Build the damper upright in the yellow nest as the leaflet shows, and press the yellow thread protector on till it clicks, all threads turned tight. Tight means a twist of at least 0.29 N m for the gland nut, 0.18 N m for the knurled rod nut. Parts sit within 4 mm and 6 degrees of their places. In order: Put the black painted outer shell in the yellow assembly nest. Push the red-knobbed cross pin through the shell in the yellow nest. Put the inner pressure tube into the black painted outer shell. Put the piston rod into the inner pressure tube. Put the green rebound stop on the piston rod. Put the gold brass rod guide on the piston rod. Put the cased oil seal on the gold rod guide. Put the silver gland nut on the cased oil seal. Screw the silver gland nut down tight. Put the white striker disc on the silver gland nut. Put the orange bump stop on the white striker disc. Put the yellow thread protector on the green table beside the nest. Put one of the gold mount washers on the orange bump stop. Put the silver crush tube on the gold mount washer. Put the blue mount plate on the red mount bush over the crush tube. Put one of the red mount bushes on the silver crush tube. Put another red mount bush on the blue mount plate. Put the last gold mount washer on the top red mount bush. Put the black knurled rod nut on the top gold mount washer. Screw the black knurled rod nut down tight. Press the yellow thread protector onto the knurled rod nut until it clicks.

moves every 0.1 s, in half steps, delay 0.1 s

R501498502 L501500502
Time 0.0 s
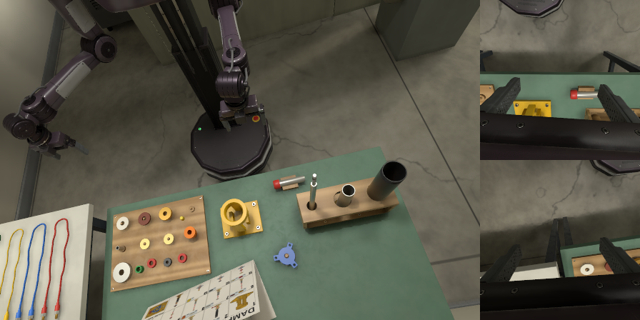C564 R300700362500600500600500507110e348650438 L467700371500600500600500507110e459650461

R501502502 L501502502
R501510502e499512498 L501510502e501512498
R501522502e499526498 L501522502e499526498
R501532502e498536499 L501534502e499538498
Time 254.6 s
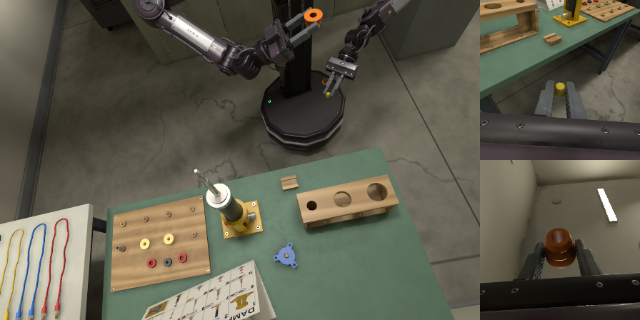C564 R522629398588454510489500599042e406630441 L538727409447543427419500559015e638665486

B520443500
B521441500
B521439500
B522437500
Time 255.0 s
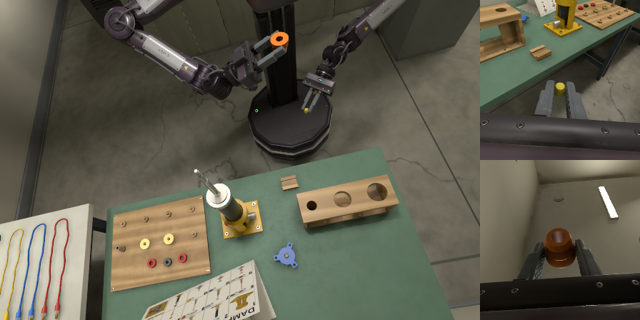C564 R500629383588454510489500599042e384630426 L516727394447544427419500559015e616665472

B522436500
B522436500
B522436500
B522437500
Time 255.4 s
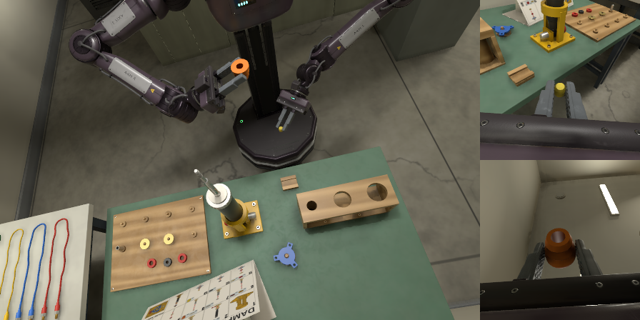C564 R475629367588454510489500599042e359630410 L491727378447544427419500559015e591665455

B521440500
B520443500
B519446500
B518450500
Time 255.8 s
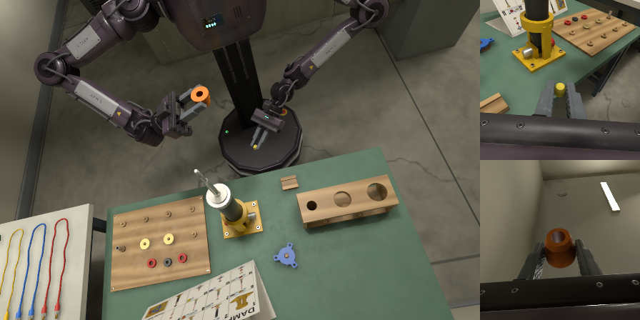C564 R451629351588454510489500599042e336630394 L467727362447544427419500559015e568665439

B516454500
B514459500
B512465500
B510471500
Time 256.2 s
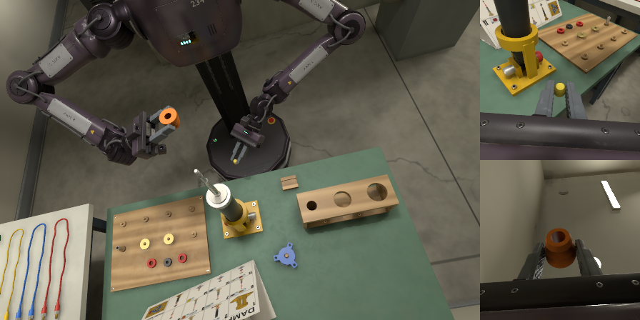C564 R433629339588454510489500599042e318630382 L449727350447544427419500559015e550665427

B508476500
B506483500
B504490500
B502496500
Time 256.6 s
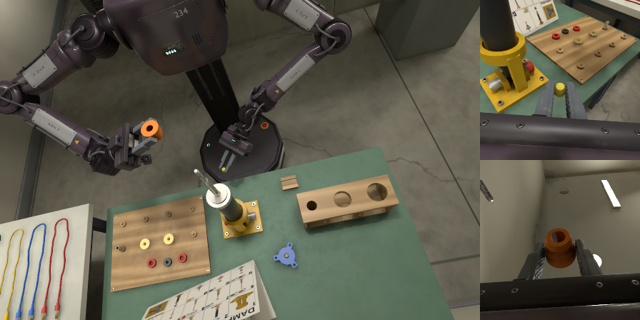C564 R423629333588454510488500599042e308630376 L439727343447544427419500559015e540665421

hold
hold
hold
hold
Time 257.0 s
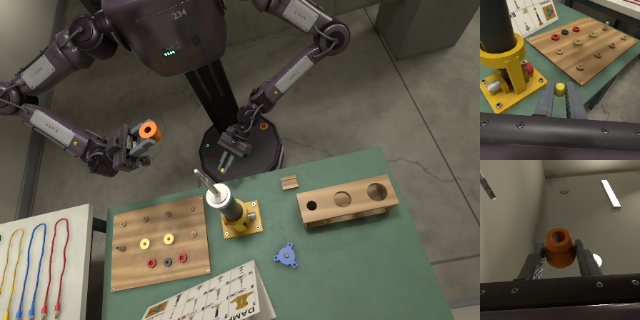C564 R423629332588454510488500599042e307630375 L439727343447543427419500559015e539665420

hold
hold
hold
R520494483 L489514488
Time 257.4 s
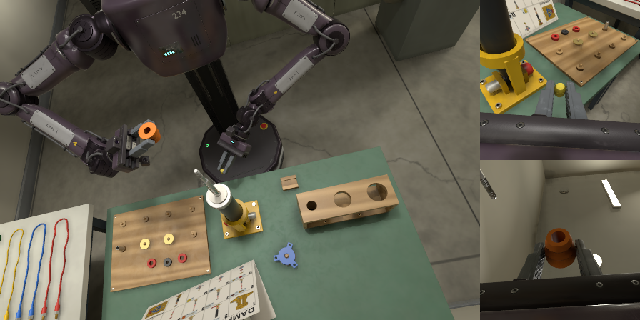C564 R422629332588454510489500599042e307630375 L438727343447544427419500559015e539665420

R537490459 L474532474
R547488438 L465544463
R552488434 L460550457
R557488439499500502500 L458554459
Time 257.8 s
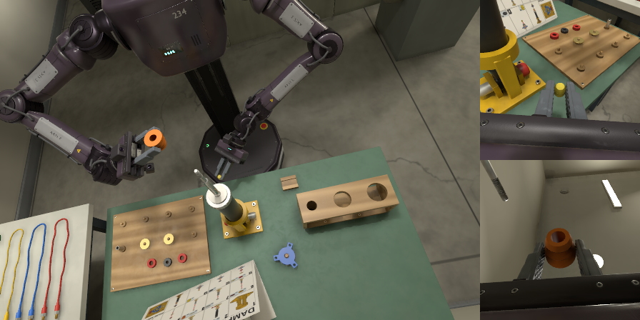C564 R429627324588454511488500599042e312633367 L433733337447543427419500559015e533670416

R558490450 L461554462
R556494464 L469548470
R555498476e546510461 L477544479
R552500484e541506466 L486542484
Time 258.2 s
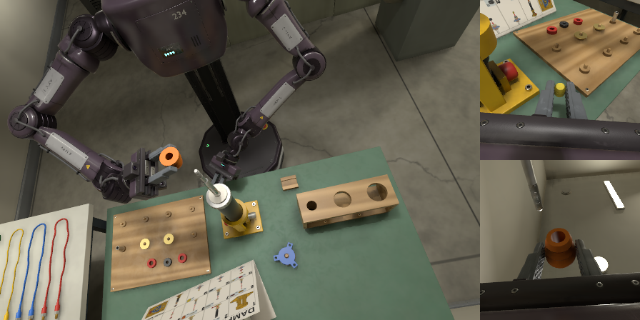C564 R441626311588454511488500599042e323637357 L425745328447543427419500559015e521678409

R545502490e537508473 L491540487
R526502497 L494538492
L495534496
R501498504 L496518499
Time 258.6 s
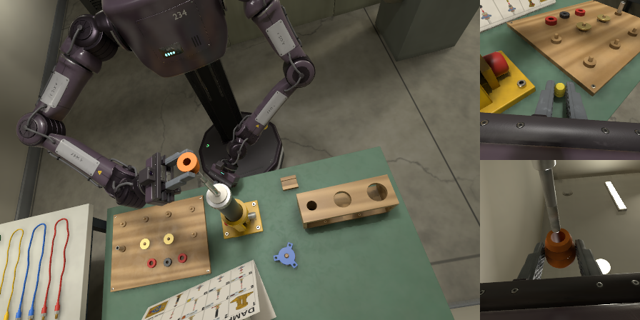C564 R450626308588454511488500599042e330639351 L422754325447543427419500559015e513681407

L499504502
hold
hold
hold
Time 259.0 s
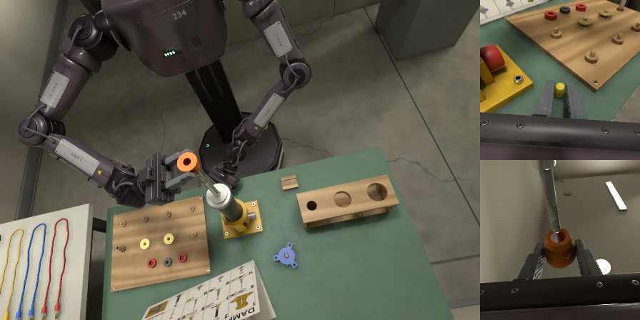C564 R450626308588454511488500599042e330639351 L422757325447544427419500559015e511682407

hold
R501504504498500499500 L500502500
R501510502496500499500 L500506500
R501516502 L501506502
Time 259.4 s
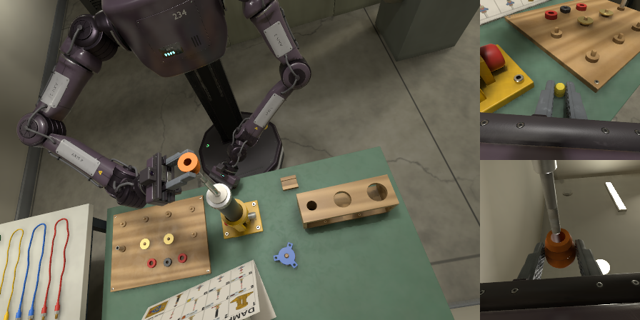C564 R450627308588454511488501599042e330639351 L422758324447544427419500559015e510682407

R501518502498500499500 L501506502
R501524502
R501532502
R501540502
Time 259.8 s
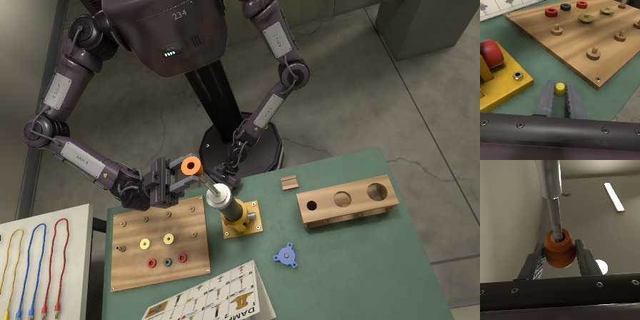C564 R450633308588454512488502599042e331641351 L422759325447544427419500559015e510683407

R501544502
R501540502
R501534502 L501498502500500500517
R501518502
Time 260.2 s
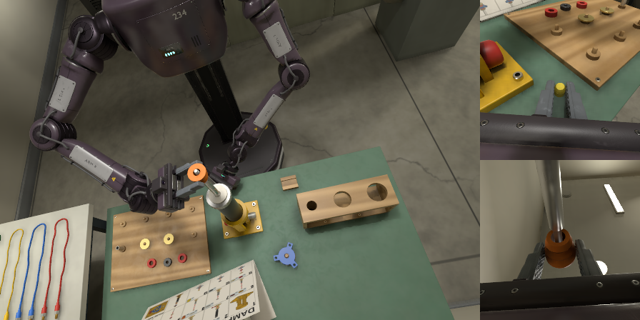C564 R450642308588454512488502599042e333645351 L422759325447544427419500559015e510683407

hold
hold
hold
hold
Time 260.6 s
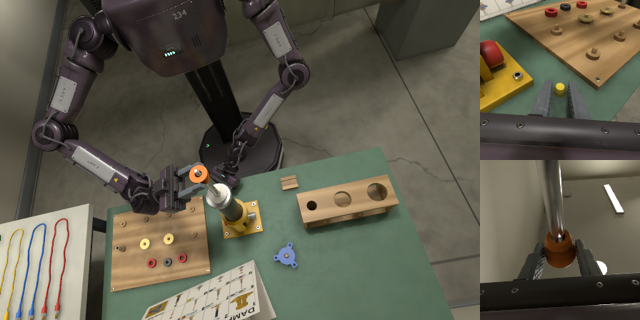C564 R450643308588454511488502599042e334647352 L422759325447544427419500559029e510683407

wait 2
R503500503
R503502503
R503504505
R501504504
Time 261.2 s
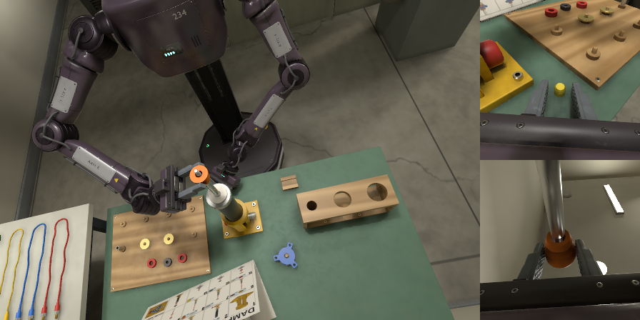C564 R450644308588454512488502599042e334647352 L422759325447544427419500559032e510683407

R501506502
R501506502
R501506502
R501506502
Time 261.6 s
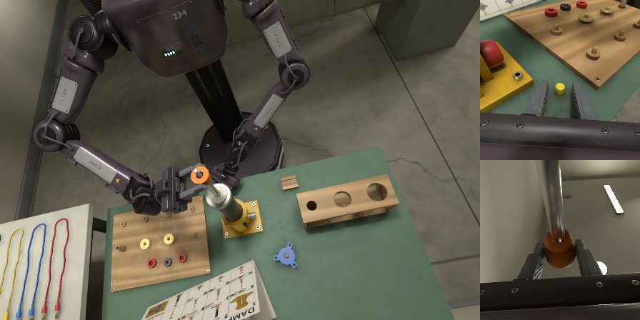C564 R450645308588454512488502599042e335648352 L422759325447544427419500559032e510683407

R501506504
hold
hold
hold
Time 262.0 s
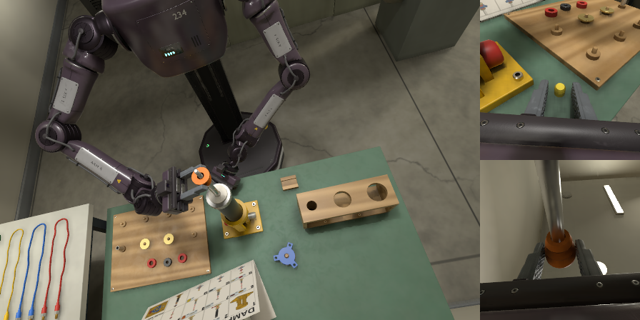C564 R450647308588454511488502599042e335648352 L422759325447544427419500559032e510683407

R501518502 L510480515
R502540501e521520498 L520460526
R503554503e527528499 L526450532
R503560503e528534504 L532446532500500500500
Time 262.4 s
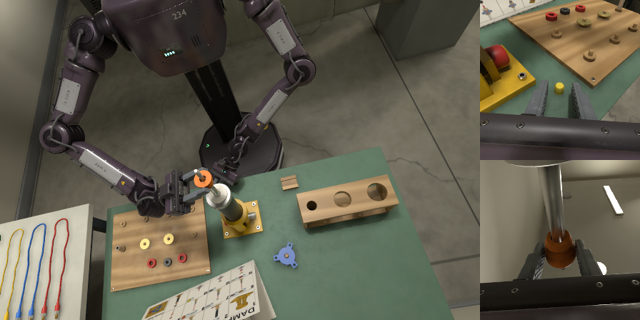C564 R450653308588454512488502599042e337650352 L424754328447544427419500559032e515681409

R501562502e529538506 L546444528502494499500
R502558501 L560442521507486496500
R501550502 L576438518512480495500
R499536502 L586436512514478496500
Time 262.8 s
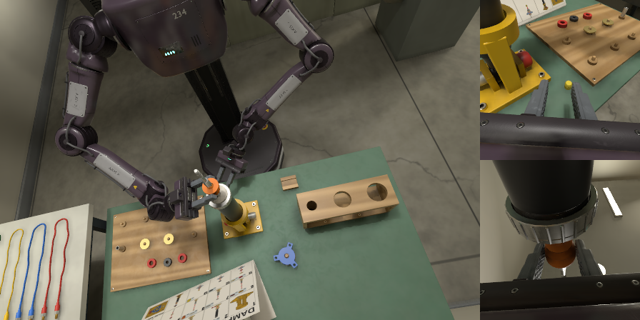C564 R450666307588454512488502599042e342658353 L436741334453548426415500553032e528674414

R501526502 L591436509514478496500
R501518502 L591436509514476494500
R499508502 L591438507514476494500
R499500502500500500515 L592438499514474494540
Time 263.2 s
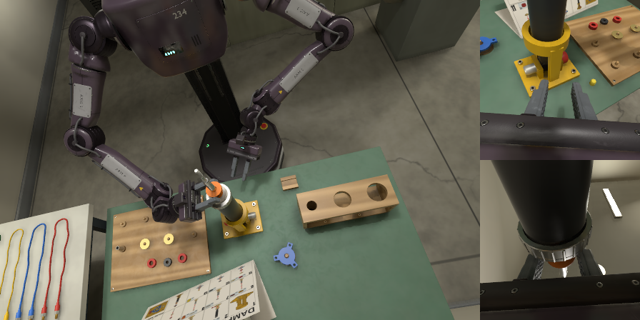C564 R450672307588454512488502599042e345662355 L456727336469558425407499537032e541663422

L590446482514472494540
L586456460512472493540
L573470434507472496540
L559484411502472499540e488504453
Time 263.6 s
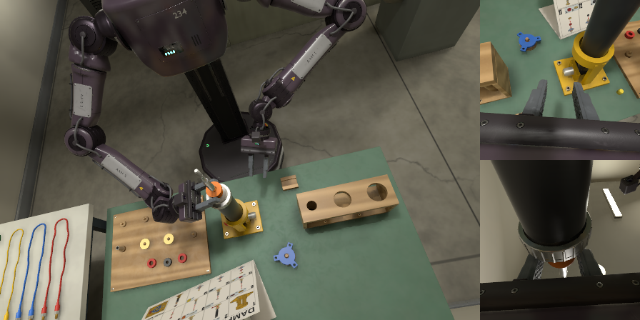C564 R450672307588454512488502599045e345662355 L475716330487566426402500518043e548652426

L543498400498476499540
L532506397498480499532
L525510397498480499500
L523512398498480499500
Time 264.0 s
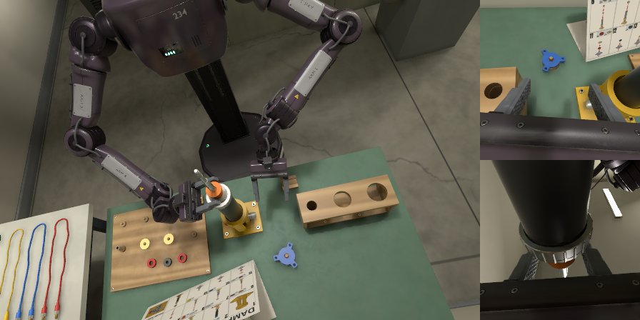C564 R450672307588454512488502599057e345662355 L484716310499566425400500502082e544655415

L522522402498480499500
L519536405498480499500
L510556415498488499500
L502574428
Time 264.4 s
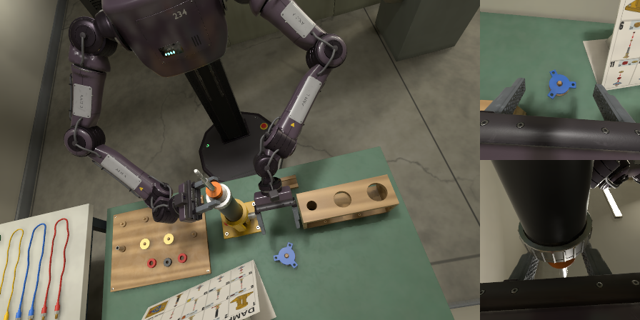C564 R450672307588454512488502599057e345662355 L488722287511565425401500486097e532661400

L499584439
L496586449
L496572463
L496548478
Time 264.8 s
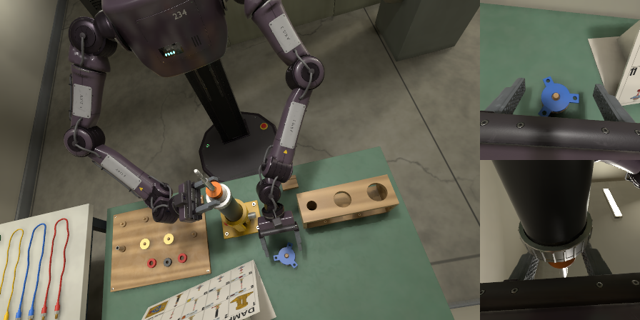C564 R450672307588454511488502599057e345662355 L488742271512565425401500485097e516665389

L498524491
R501498504
hold
hold
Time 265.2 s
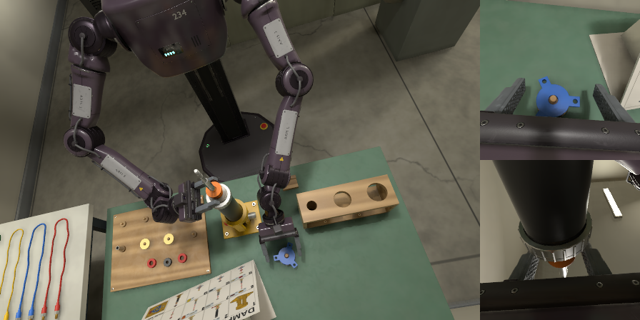C564 R450672307588454512488502599057e345662355 L488746269512565425401500485097e508667385

hold
hold
R475498499500500500497
R447498495
R424498491
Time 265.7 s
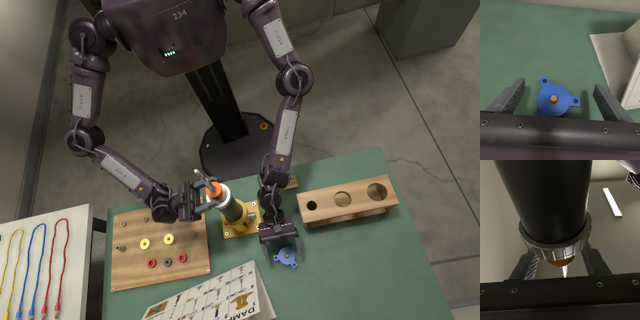C564 R448672307588454511488502599057e344662355 L488746269512565425401500485097e508667386

R413498490 L499498504
R426498491
R450498494
R477498500
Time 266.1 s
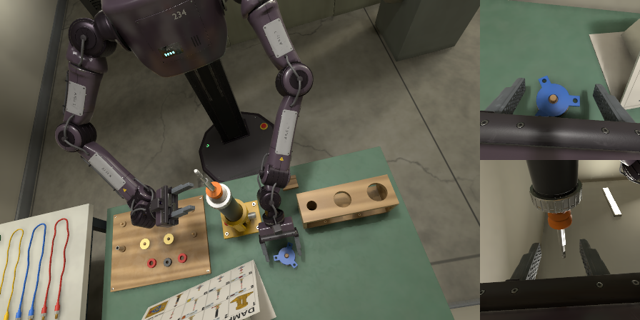C564 R431672305588454511488502599054e336662360 L488747269512565425401501485097e508667386

R495498503
hold
hold
hold
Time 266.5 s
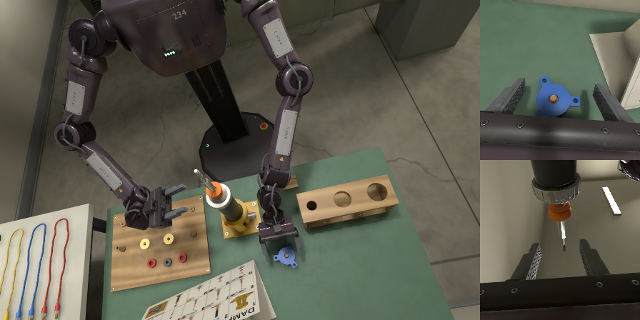C564 R428672304588454511488502599054e335662361 L488747269512565425401501485097e508667386

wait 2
R501498502498502501500
R502500501496504501500
R505502497494506500500
R505504495491508502500
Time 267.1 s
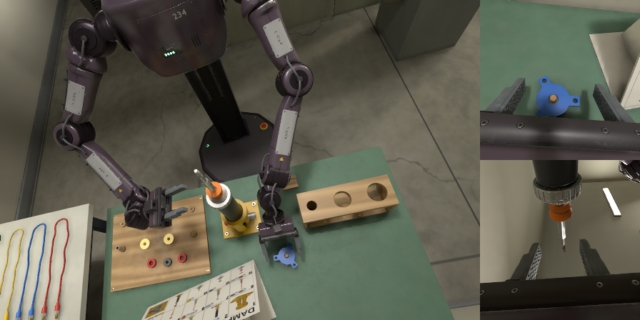C564 R428672304588454511489503599054e335662361 L488747269512565425401501485097e508667386

R506506493488510505500
R505508491484512506500
R505510491482514505500
R507512490480516505500e501498498
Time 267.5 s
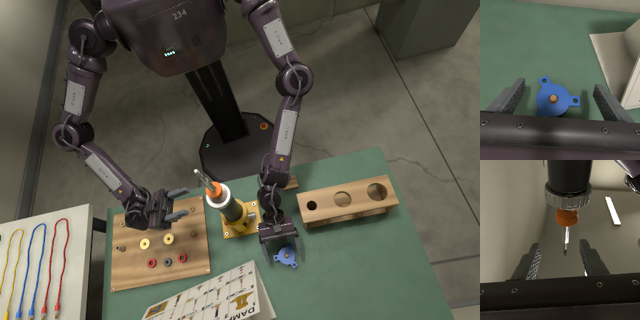C564 R429674302590458508496512599054e335661360 L488747269512565425401501485097e508667386

R508516488477518508500e498498499
R506518485473520509500e499494496
R507522483470520512500e500492494
R505526481469520514500e500490494
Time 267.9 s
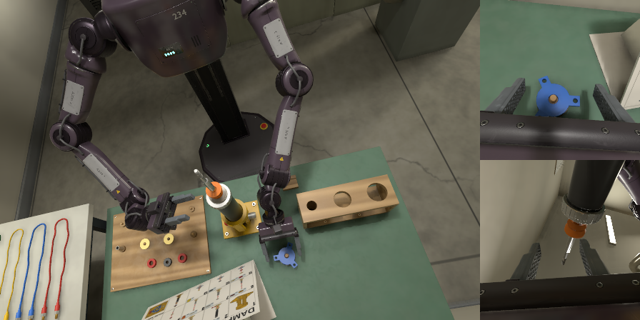C564 R430678298593463503509530595054e334659359 L488747269512565425401501485097e508667386

R505530483466520515500e500490494
R503534482462520518500e498488493
R501536482459520521500e498486491
R499540483456520523500e496486493
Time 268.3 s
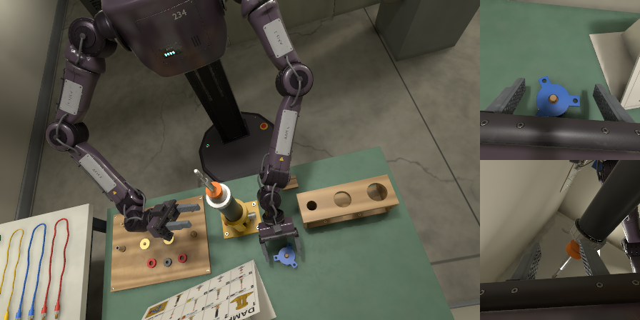C564 R431685293597474497517555582054e333657358 L488747269512565425401501485097e508667386

R495542482453518526500e495486495
R492546483452516528500e495486495
R490548485450514529500e498486493
R485554485449512533500e497486495 L501498502
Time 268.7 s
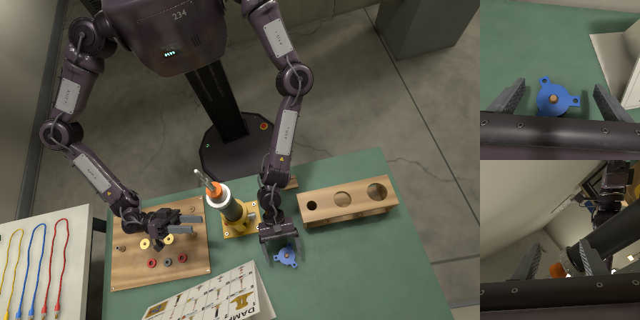C564 R430694289599491489514582555054e331653357 L488746269512565425401501485097e508667386

R481554486448508535500e495484496
R476556489448504537500e497486495
R472556490447502539500e495484495
R467556493447498541500e495484495
